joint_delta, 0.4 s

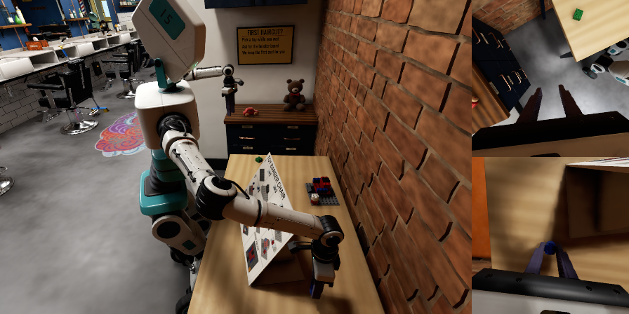R joints 68 81 -92 68 -84 67 12, 372 -632 52, -1 0 -100, 45 90 0, 30. L joints 88 78 -84 98 90 -95 -22, 421 460 219, 0 0 -100, -66 -75 0, 44. Torso joints 348. Base. Camera 43 -996 819, 22 82 -53, 96 -29 -5

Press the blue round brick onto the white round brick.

R532421526541445546615470 B500500500
